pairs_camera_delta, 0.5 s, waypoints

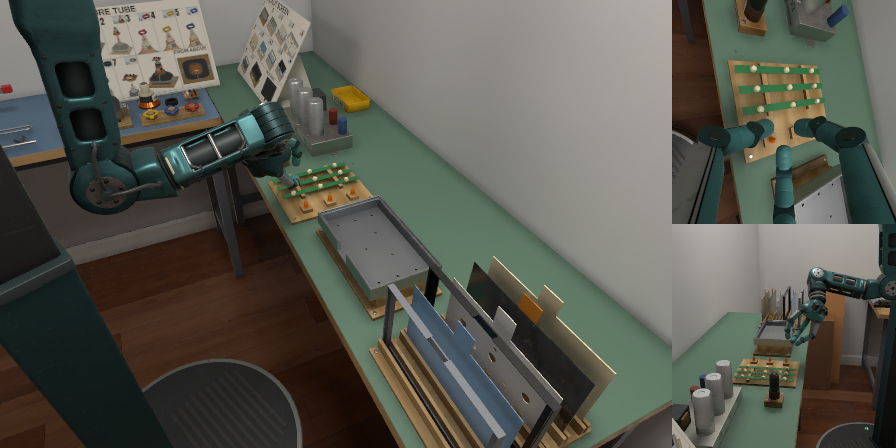R -101 -117 975, 32 18 93, 95 -3 -32, 26, tips 0 -21 152, 18 11 152, -18 11 152. Base. Camera 643, -1 -77 -64

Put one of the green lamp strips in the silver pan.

position x=+54 y=+3 z=+92 rotation rx=-25.5 ry=-13.2 rz=+16.0 grip=+1 thumb thumb_x=+0 thumb_y=+0 thumb_z=+0 index index_x=+0 index_y=+0 index_z=+0 middle middle_x=+0 middle_y=+0 middle_z=+0
